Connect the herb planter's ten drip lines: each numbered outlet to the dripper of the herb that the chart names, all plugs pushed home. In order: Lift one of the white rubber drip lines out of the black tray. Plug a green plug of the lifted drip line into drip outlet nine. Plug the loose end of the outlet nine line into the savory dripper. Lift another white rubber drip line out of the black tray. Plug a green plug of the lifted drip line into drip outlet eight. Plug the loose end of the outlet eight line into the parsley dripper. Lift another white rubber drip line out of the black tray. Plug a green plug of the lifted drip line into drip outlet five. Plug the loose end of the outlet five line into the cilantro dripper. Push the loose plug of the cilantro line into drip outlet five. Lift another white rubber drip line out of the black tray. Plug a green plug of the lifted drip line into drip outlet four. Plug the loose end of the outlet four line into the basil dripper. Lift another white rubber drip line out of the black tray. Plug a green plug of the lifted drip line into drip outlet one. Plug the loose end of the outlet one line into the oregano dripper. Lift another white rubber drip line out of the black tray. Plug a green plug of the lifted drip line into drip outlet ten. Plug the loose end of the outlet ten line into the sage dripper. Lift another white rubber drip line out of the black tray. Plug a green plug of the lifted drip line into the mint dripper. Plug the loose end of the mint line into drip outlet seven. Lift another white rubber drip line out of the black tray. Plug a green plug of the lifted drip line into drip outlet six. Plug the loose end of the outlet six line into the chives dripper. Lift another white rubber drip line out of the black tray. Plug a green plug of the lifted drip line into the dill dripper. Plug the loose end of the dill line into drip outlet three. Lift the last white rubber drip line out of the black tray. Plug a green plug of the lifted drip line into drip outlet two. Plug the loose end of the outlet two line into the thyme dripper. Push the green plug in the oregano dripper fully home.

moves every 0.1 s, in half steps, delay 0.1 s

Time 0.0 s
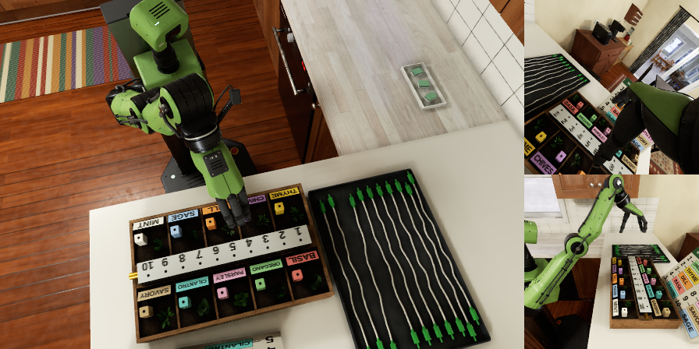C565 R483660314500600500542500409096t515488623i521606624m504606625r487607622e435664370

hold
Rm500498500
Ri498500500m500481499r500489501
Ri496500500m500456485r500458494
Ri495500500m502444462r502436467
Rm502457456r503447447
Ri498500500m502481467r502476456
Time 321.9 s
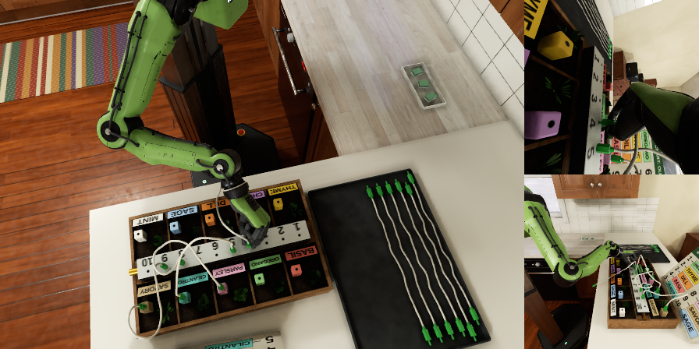C565 R488721305476573436590492457001t513536624i516559625m507545563r490543555e409681369

hold
R498504498t504514495i502486495m500500501r500500502
R498506498t505524490i504477490
R498510498t506528487i505473486r500500501
R498512500t506528487i506472486
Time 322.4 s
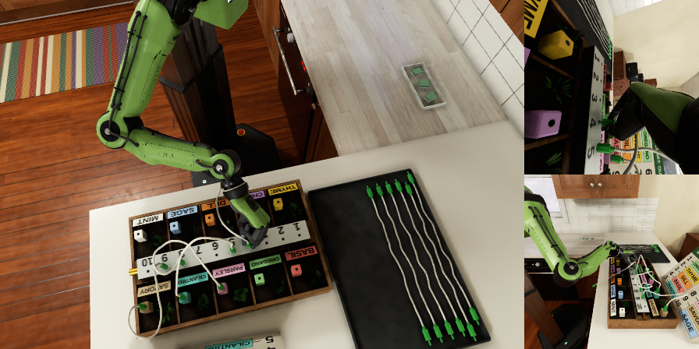C565 R488721304476573436590492457000t513537623i516559625m507545564r490543557e408681369

R496516498502500502500m500500499r500500499
R496516498
R496516498
hold
hold
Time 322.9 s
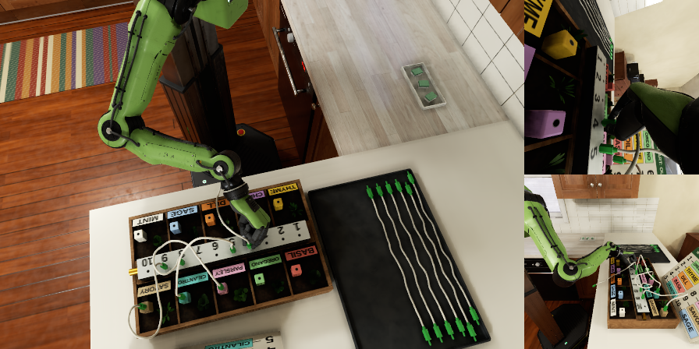C565 R488723305476573436590492457000t513538623i516559625m507545563r490543556e409682369

hold
hold
hold
hold
R496510498t508527488
hold
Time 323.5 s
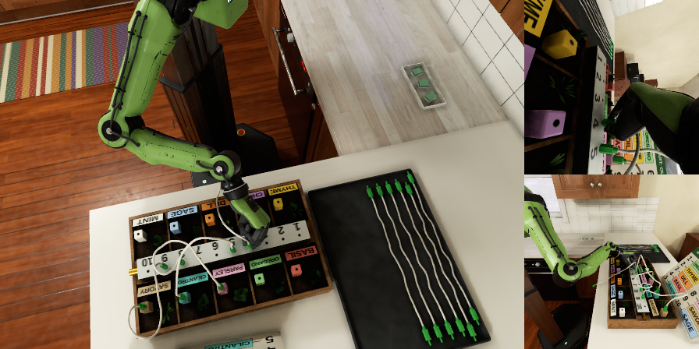C565 R488723305476573436590492457000t513538623i516559625m507545563r490543556e409682369

R496516498
R494522498504500502500
R494524498
R494522496
R492522496
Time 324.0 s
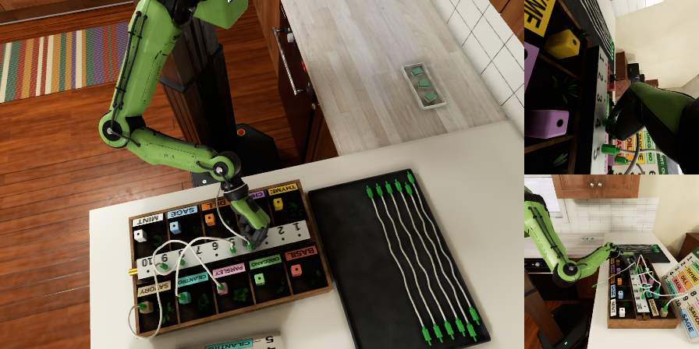C565 R488724305476573436590493458000t512538623i516559625m507545563r490543556e409683370

R490522496t506527487
R492522496
R494518496
R498506498502502502500
R500494498500502500500
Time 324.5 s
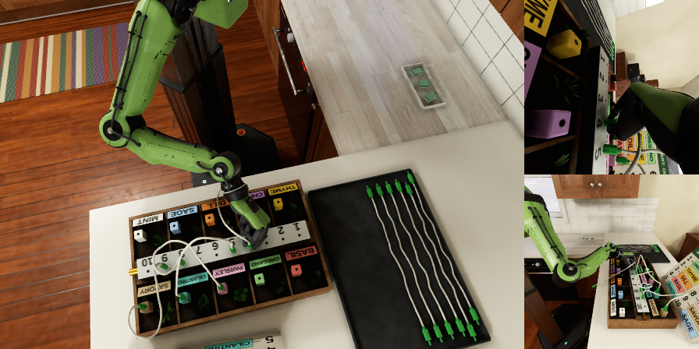C565 R488724305476573437590493457000t511539623i516560625m507545563r490543556e409683370

R500492498
hold
R500496502
hold
hold
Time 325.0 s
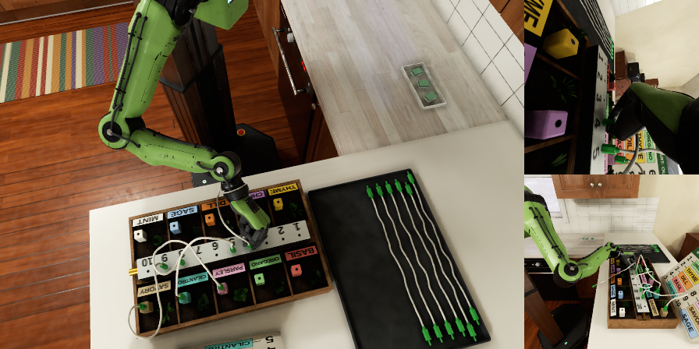C565 R488724305476574437590493457000t513538623i516560625m507545563r490543556e409682370

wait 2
Rt502514495i503485495
Rt499500500i500499500
Rt500499500i500501500
Rt500497500i499502500
Rt500497499i499503499
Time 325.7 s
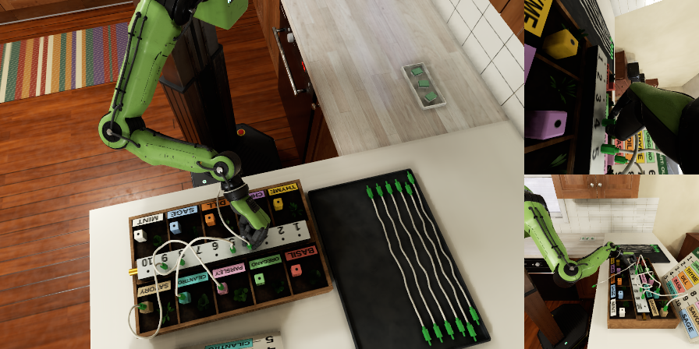C565 R488723305476573437590493457002t513536624i516561625m507545563r490543556e409682370

Rt501491500i500508500m500500502r500499502
Rt502491501i500507500m500497504r500499505
Ri500504500m500499507r500497507
Rr500498506
Rm499500506r500499505
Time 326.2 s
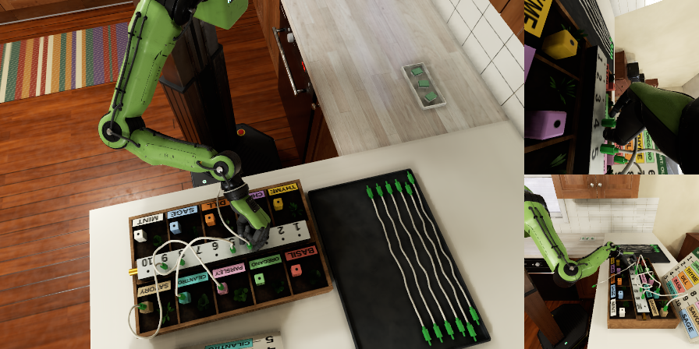C565 R488723305476573437590493457014t514527624i515569625m507543568r490540562e409682370

Rm499500505
Rm500499503
R502490508m500501502r500500501
R508474522
R507458542
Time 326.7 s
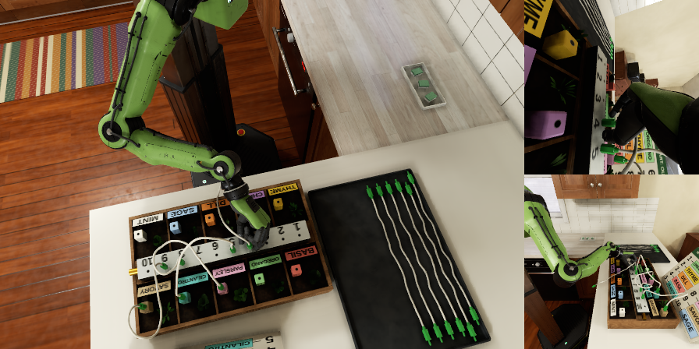C565 R489722306476573437590493457015t514526624i515569625m506543573r490540566e409682369

R497450562
R482452578502500502500
R466466589506502504500
R460476589508508510500
R462482577508516516500
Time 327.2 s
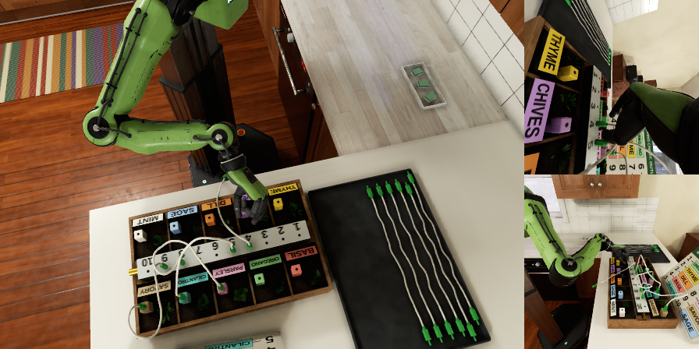C565 R485711324474574438590495456015t514526624i515569625m506544574r490540566e401672366

R487488562508512512500
R527498549508494500500
R553504537506480486500
R557504527501474478500
R551502525501472476500
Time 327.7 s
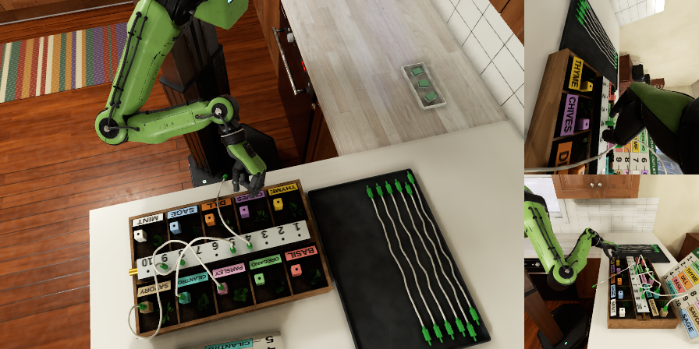C565 R489709338477578442591497459015t514526624i515569625m506544574r490540566e405684375

R547502527501472474500
R543502531503472474500
R537502535505472476500
R531504543507470478500
R527504549509468478500
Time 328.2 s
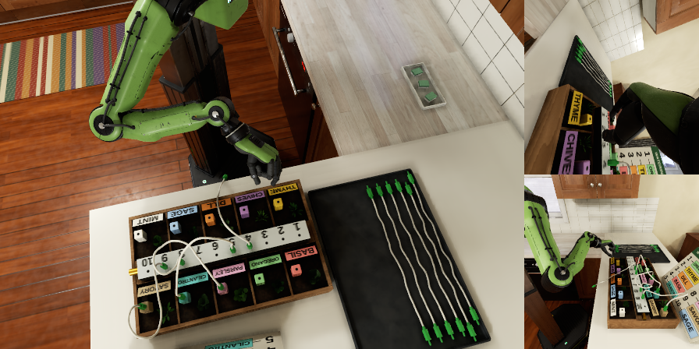C565 R502709346509581442596477482015t514526624i515569625m506544574r490540566e399680376

R517510556512468482500
R505518562516470486500
R485534560518474496500
R459554549516484510500
R439568535512494520500
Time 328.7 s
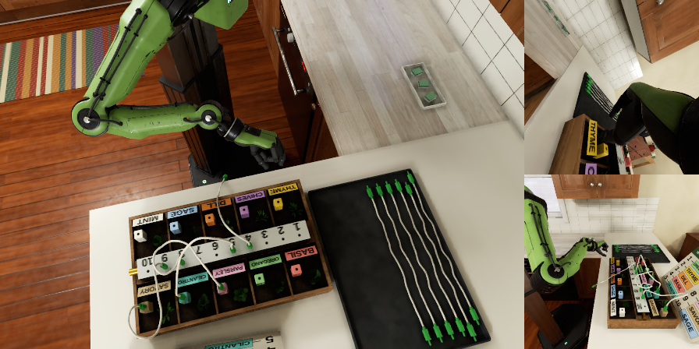C565 R503715361531585457594467503015t514526624i515569625m506544574r490540566e392671376

R429572528511500524500
R425570526511502526500
R423566526511504526500
R421562528511506524500
R419558532511506524500
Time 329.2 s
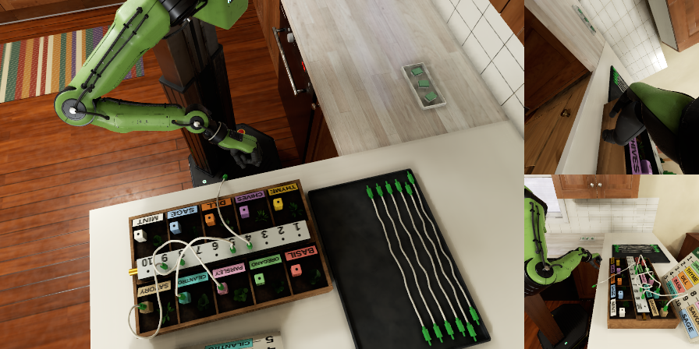C565 R484734369512593466599488500015t514526624i515569625m506544574r490540566e384666381

R421554530510506522500
R427550524508506520500
R442546509506504512500
R464542493
R482532486502502500500
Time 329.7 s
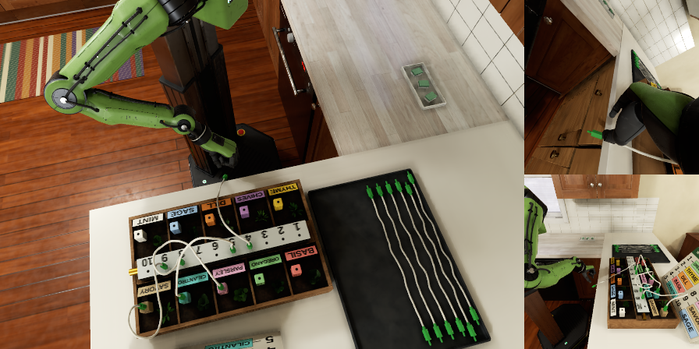C565 R465748375496596473600503495015t514526624i515569625m506544574r490540566e379664387

R494514492
hold
hold
hold
hold
hold
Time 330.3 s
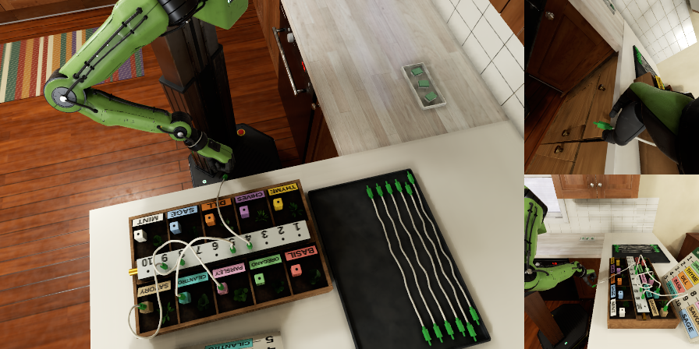C565 R464751374496596473600503494015t514526624i515569625m506544574r490540566e379664388

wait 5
R502504496500494496500
R502508494500488492500
R500514492502486488500
R500516492502486486500
R500520490498490486500
